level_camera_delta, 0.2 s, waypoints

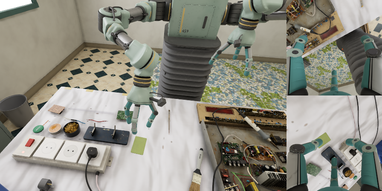R -8 446 366, -8 92 -40, -95 -19 -25, 70, tips 0 -43 146, 37 21 147, -37 21 147. L 393 315 609, 0 100 0, -99 0 13, 142, tips 0 82 147, 71 -41 147, -71 -41 147. Camera 601, 2 64 77, 100 -3 0

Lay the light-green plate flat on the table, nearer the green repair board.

R500525500500500500501t500500500i500500500m500500500 L500525501500500500500
